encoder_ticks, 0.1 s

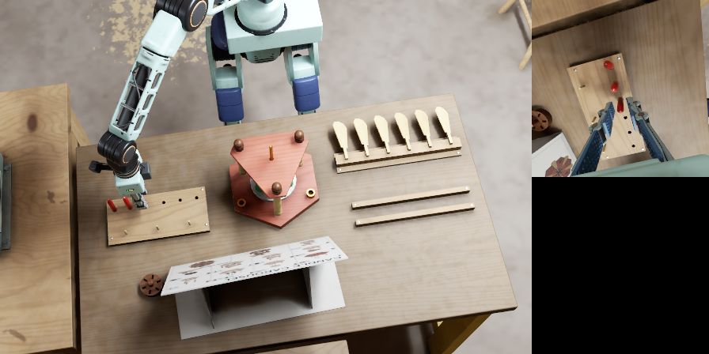R joints 40 50 1 74 -1 56 51, 499 -388 68, 0 -1 -100, -100 -1 0, 29. Torso joints 395. Base. Camera 1286 -96 1747, -43 2 -90, 14 99 -4
2502,2617,2054,2889,2040,2682,2623,29,395,0,0,2048

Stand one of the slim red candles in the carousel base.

2502,2619,2054,2891,2040,2678,2622,29,395,0,0,2048
